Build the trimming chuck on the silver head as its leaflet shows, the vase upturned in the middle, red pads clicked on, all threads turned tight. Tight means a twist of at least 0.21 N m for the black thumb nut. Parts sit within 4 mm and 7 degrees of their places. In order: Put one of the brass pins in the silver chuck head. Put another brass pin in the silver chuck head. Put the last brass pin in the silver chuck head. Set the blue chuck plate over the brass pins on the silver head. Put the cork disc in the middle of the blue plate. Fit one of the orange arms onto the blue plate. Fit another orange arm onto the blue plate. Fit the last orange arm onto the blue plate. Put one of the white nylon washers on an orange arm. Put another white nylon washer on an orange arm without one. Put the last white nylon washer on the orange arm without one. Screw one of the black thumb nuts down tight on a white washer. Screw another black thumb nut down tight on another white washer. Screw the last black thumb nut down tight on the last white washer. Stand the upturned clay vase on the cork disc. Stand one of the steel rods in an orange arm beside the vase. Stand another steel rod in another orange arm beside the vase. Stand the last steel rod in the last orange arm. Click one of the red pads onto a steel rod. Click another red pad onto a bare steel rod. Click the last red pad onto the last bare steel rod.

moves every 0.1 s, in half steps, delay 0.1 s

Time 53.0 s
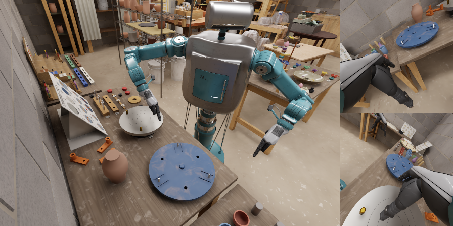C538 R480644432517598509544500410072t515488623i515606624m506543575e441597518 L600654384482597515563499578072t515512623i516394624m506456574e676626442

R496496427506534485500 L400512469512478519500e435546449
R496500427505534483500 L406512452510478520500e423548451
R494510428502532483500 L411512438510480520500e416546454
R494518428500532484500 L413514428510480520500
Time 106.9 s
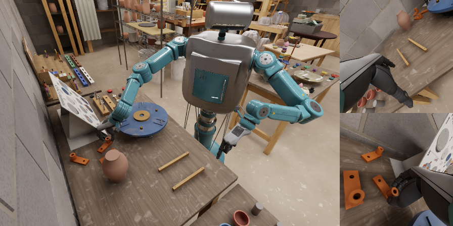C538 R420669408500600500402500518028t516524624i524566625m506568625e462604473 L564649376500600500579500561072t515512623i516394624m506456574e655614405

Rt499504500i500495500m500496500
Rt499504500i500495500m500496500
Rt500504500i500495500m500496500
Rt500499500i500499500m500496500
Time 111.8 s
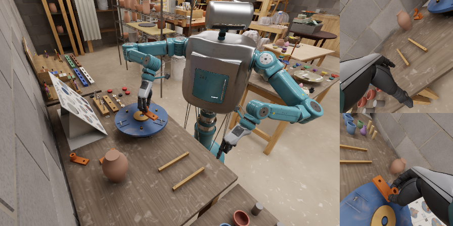C538 R472630427500600500467500406015t516529624i524559626m507560625e440588512 L564649376500600500579500561072t515512623i516394624m506456574e655614405

R527522537499470498500
R522520528499478498500
R514518517502486499500
R506514508
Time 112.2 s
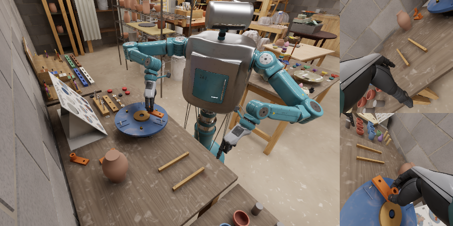C538 R477635433500600500483500401015t516529624i524559626m507560625e440589519 L564649376500600500579500561072t515512623i516394624m506456574e655614405

R501508502
hold
R500500500
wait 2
R503508500499498498500
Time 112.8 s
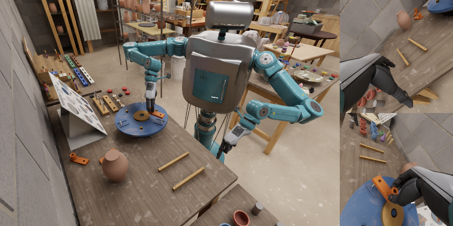C538 R477636434500600500484500401015t516529624i524559626m507560625e440589519 L564649376500600500579500561072t515512623i516394624m506456574e655614405

R503514500496498498500
R503516500496498498500
R503512500
R502508499499500498500
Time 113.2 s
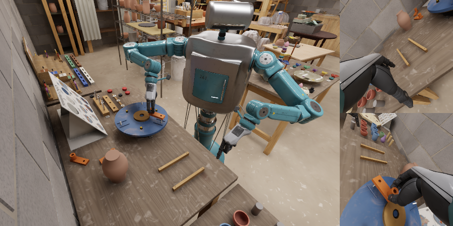C538 R478638434502600498485498401015t516529624i524559626m507560625e440591520 L564649376500600500579500561072t515512623i516394624m506456574e655614405

R502506499499500498500
R500504500499500498500
hold
hold
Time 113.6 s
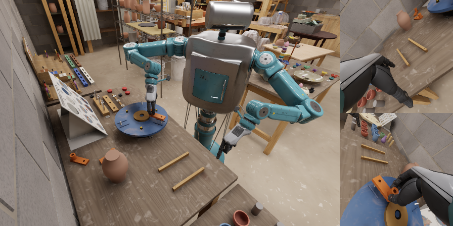C538 R478639434502600497485498401015t516529624i524559626m507560625e440591521 L564649376500600500579500561072t515512623i516394624m506456574e655614405

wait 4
R502502499
R502504499500498500500
R500506500
R500508500
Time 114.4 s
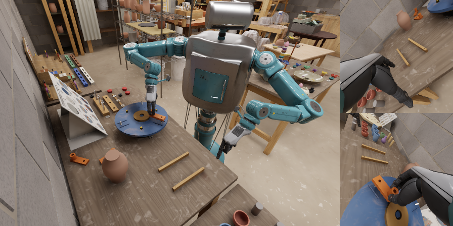C538 R478640433502600497486498401015t516529624i524559626m507560625e440591521 L564649376500600500579500561072t515512623i516394624m506456574e655614405

R500508500
R500510500
R500510500
R500510500
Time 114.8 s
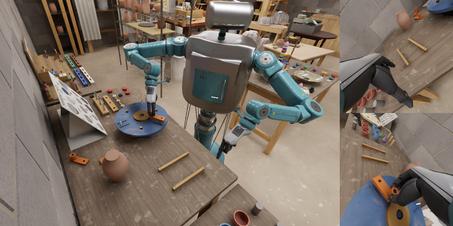C538 R478642433502600497486498401015t516529624i524559626m507560625e440592521 L564649376500600500579500561072t515512623i516394624m506456574e655614405

R500510500
R499512498
R499512498
R500510500
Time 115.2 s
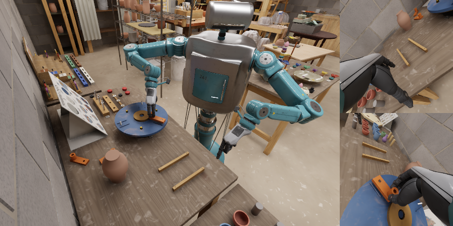C538 R478645433502600497486498401015t516529624i524559626m507560625e440593521 L564649376500600500579500561072t515512623i516394624m506456574e655614405

R500510500
R500510500499500498500
R500510500498500497500
R498508501498500497500
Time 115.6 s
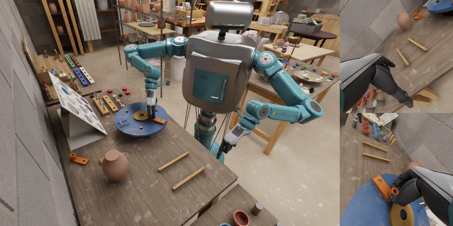C538 R478647433503600497486497401015t516529624i524559626m507560625e440594521 L564649376500600500579500561072t515512623i516394624m506456574e655614405

R498504501498500497500
hold
hold
hold
Rt501508498i499495499m500497499
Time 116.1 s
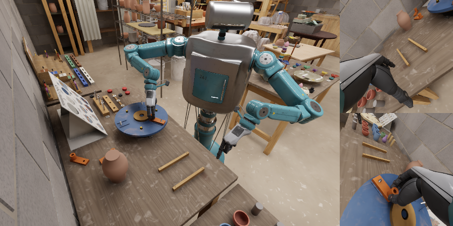C538 R478647433505600496486496401015t516529624i524559626m507560625e440594522 L564649376500600500579500561072t515512623i516394624m506456574e655614405

Rt500499500i500499500m500499500
Ri500501500m500501500
Rt500499500i500502500m500502500
Rt500499500i500503500m500503500
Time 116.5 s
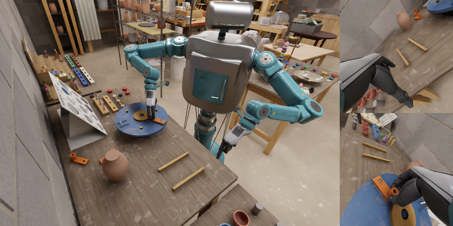C538 R478647433505600496486496401019t516527624i524561626m507562625e440594522 L564649376500600500579500561072t515512623i516394624m506456574e655614405

Rt500498500i500503500m500503500
Rt500492500i500511499m500509500
Rt500493500
Rt500497500
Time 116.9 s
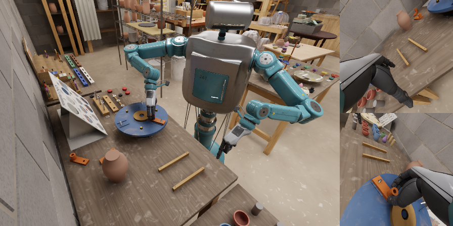C538 R478647433505600496486496401033t515521624i524570626m507570625e440594522 L564649376500600500579500561072t515512623i516394624m506456574e655614405

Rm500503500
Ri499500500m500501500
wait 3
R500496500 L500492500
R500488500 L500482500
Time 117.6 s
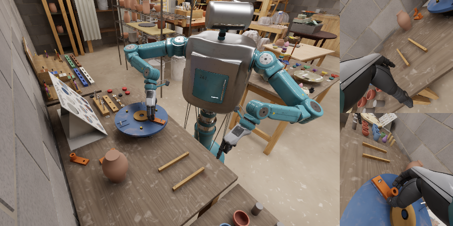C538 R478647433505600496486496401036t515521624i523572625m507572625e440594522 L564649376500600500579500561072t515512623i516394624m506456574e655614405

R494474499502502499500 L500468500
R488464497500504500500 L501456502499498498500
R469460493500510500500 L501448502
R450464488501514502500 L500450500
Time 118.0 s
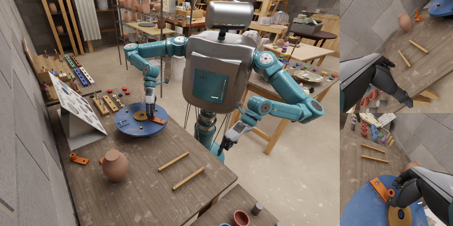C538 R476641433505600496484496401036t515521624i523572625m507572625e440592523 L565642376500600499579500562072t515512623i516394624m506456574e654611403

R428476483501520502500e497480505 L500462500
R414486481501526502500 L500476500
R406490480501530502500 L500488500
R404492479501530502500
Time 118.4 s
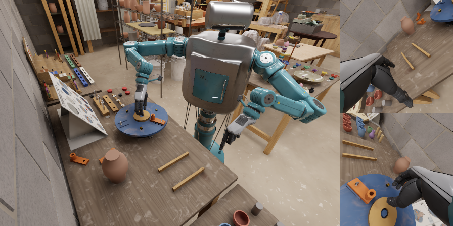C538 R460637429504600496468497405036t515521624i523572625m507572625e439589523 L565635376500600499579500562072t515512623i516394624m506456574e653609401

R404496479502528503500
R410498479502526503500
R425502482501524502500
R443508489501518502500
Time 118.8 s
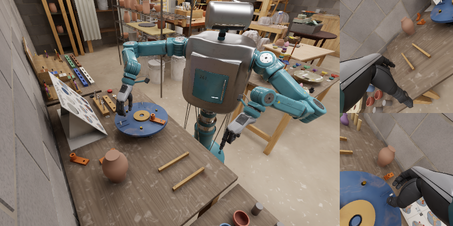C538 R440636425502600497450499413036t515521624i523572625m507572625e440589520 L565634376500600499579500562072t515512623i516394624m506456574e653609401

R465510494501510502500
R485510497
R496506498498502501500
hold
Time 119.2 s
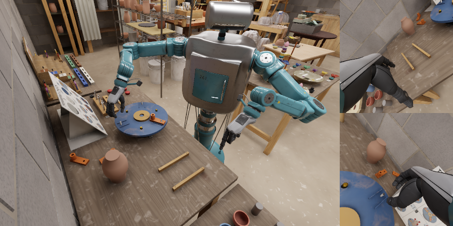C538 R434638424502600498444499417036t515521624i523572625m507572625e440590519 L565634376500600499579500562072t515512623i516394624m506456574e653609401

hold
hold
B508503501
B522509502
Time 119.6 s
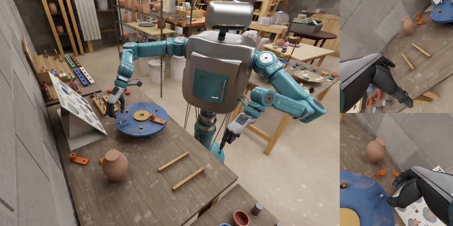C538 R434638424501600497444498417036t515521624i523572625m507572625e439590517 L565634376500600499579500562072t515512623i516394624m506456574e653609400

B536515502
B546518503
B549519504
R498500501 B545518503
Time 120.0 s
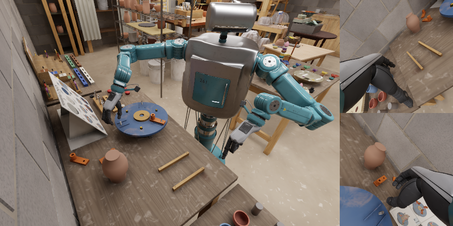C538 R433638405501600497445498417036t515521624i523572625m507572625e437590497 L564635358500600499578500562072t515512623i516394624m506456574e651609381

B536514502
B522509502
hold
hold
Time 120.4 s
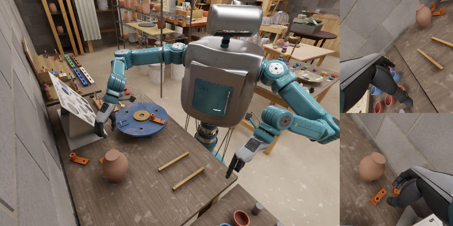C538 R431638389501600498445499416036t515521624i523572625m507572625e436590484 L563635343501600500578500563072t515512623i516394624m506456574e650609370

hold
hold
hold
hold
